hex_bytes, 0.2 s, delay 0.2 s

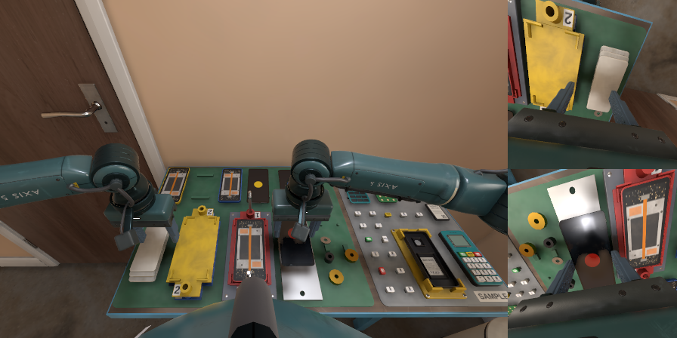R 93 446 269, 0 100 0, -100 0 0, 68. L -212 440 253, 1 100 1, -100 1 0, 65. Base. Head 0 43. Camera 503, 0 68 73, 100 0 0

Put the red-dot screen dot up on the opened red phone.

8099FA81C80C7FE8036D67FE814802800800800695800800800800800
